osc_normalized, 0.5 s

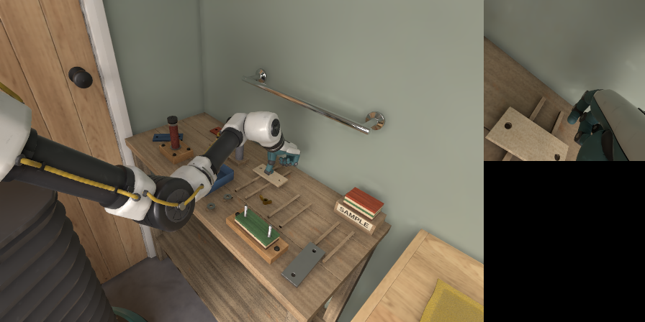R 593 -458 48, 0 -2 -100, 89 -46 1, 34, tips 16 13 110, 16 80 111, 6 43 74, -10 40 66, -21 39 59. Base. Camera -97 -553 572, 77 24 -59, 33 -94 4

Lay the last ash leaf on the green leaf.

[0.031, 0.097, 0.002, -0.459, 0.242, -0.012, 0.30, 0.000, 0.000, 0.000, 0.000, 0.000, 0.000, 0.000, 0.000, 0.000, 0.000, 0.000, 0.000, 0.000, 0.000, 0.000, 0.000, 0.000, 0.000]
